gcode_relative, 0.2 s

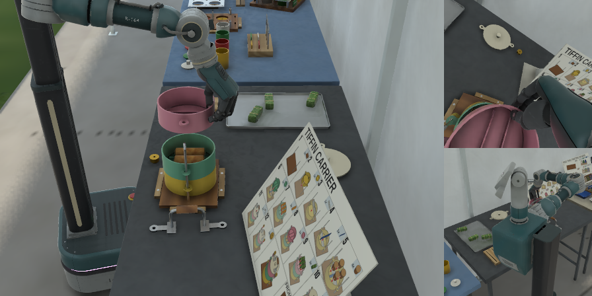R 343 -606 240, -29 13 -95, 85 -42 -32, 0, tips 15 42 124, 21 54 126, 4 54 125, -12 48 122, -28 50 109. Base. Camera 125 -1622 867, 19 80 -58, 97 -24 -1

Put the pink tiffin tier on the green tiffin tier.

G91 G1 X-1.1 Y0.4 Z-14.6 A0.5 B-1.0 C-1.0 S0.0
